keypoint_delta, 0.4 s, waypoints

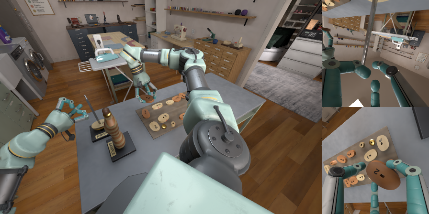R -66 413 535, 33 93 -14, -86 36 37, 59, tips 0 -34 146, 34 17 146, -35 18 146. L -386 378 418, 16 14 98, -73 68 2, 9, tips 0 0 146, 17 -9 108, -16 -10 108. Base. Head -59 42. Camera 597, 0 67 74, 100 0 0

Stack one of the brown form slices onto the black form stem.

R402435452499504578515494507i493499499m507499499 L500500500497503500504497500t500499500i500500500m500500500 B500500500
